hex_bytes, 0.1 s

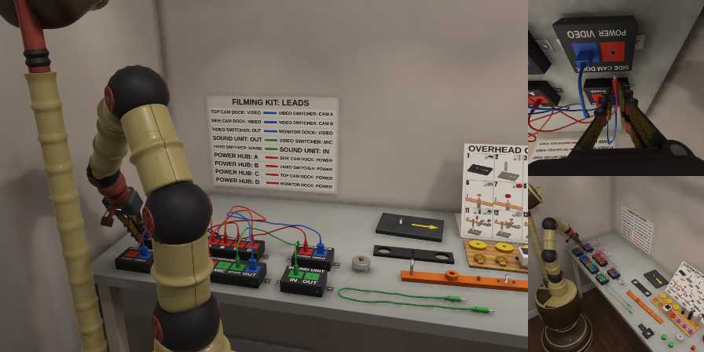R -392 599 1238, 13 87 47, -96 -1 28, 10. Base. Camera 1489, -1 33 94, 100 4 0

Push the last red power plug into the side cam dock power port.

836802843800800800F18800800800
